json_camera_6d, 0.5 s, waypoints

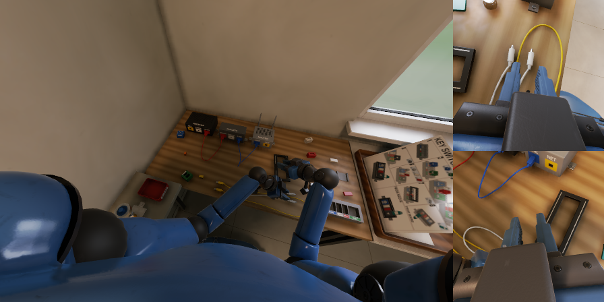R 273 64 735, -33 -15 93, 90 -35 26, 25. L 290 214 738, 72 50 48, -17 80 -58, 26. Base. Camera 789, 0 -59 -81
{"right": {"position": [0.273, 0.064, 0.735], "rotation": [-0.293, -0.923, -0.249, 0.898, -0.355, 0.261], "gripper": 0.025}, "left": {"position": [0.290, 0.214, 0.738], "rotation": [0.675, -0.329, -0.660, -0.174, 0.799, -0.576], "gripper": 0.026}, "base": [0.000, 0.000, 0.000]}

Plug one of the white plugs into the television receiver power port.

{"right": {"position": [0.272, 0.064, 0.734], "rotation": [-0.293, -0.923, -0.249, 0.898, -0.355, 0.260], "gripper": 0.025}, "left": {"position": [0.330, 0.252, 0.767], "rotation": [0.675, -0.330, -0.660, -0.173, 0.799, -0.576], "gripper": 0.026}, "base": [0.000, 0.000, 0.000]}
